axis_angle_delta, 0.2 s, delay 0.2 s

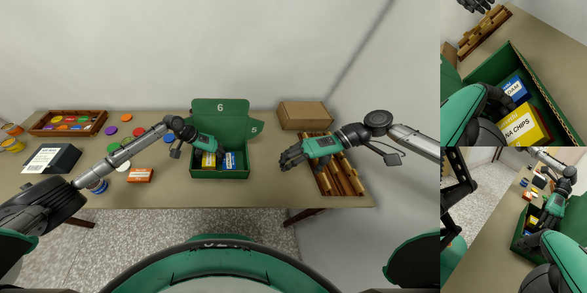R 342 -269 907, -14 15 -98, 5 99 14, 96, tips 15 -12 123, 21 106 124, 4 106 125, -12 107 122, -28 105 102. L 433 45 824, 1 1 -100, 1 100 1, 65, tips 15 -6 125, 21 -87 126, 3 -86 125, -13 -86 122, -27 -85 109. Base. Head 0 49. Camera 108 0 1346, 60 0 -80, 0 -100 0

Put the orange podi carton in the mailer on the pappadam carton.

right thumb: 0.0 0.0 0.0; index: 0.0 0.0 0.0; middle: 0.0 -0.1 0.0; ring: 0.0 0.0 0.0; little: 0.0 0.0 0.0
left position: 0.0 0.0 1.3; gripper: 6.6; thumb: 0.0 0.0 0.0; index: 0.0 -0.1 0.0; middle: 0.1 -0.1 0.0; ring: 0.0 -0.2 0.0; little: 0.0 -0.4 0.0
base: 0.0 0.0 0.0
head: -0.2 0.0
